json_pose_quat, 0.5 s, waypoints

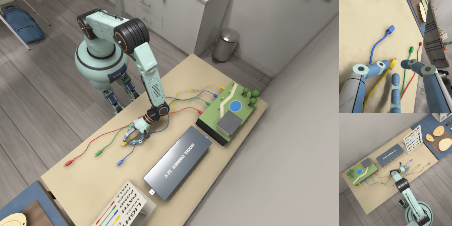R 456 -261 36, -14 -85 -50, -90 -11 43, 27, tips 0 -21 146, 18 11 147, -18 11 147. Base. Camera 760 -341 880, -26 37 -89, 74 67 6
{"arm": {"position": [0.456, -0.261, 0.036], "rotation": [0.451, 0.712, -0.494, 0.213], "gripper": 0.027, "thumb": [0.000, -0.021, 0.146], "index": [0.018, 0.011, 0.147], "middle": [-0.018, 0.011, 0.147]}, "base": [0.000, 0.000, 0.000]}

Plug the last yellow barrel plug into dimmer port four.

{"arm": {"position": [0.455, -0.273, 0.021], "rotation": [0.451, 0.711, -0.495, 0.213], "gripper": 0.013, "thumb": [0.000, -0.014, 0.147], "index": [0.012, 0.007, 0.147], "middle": [-0.012, 0.007, 0.147]}}
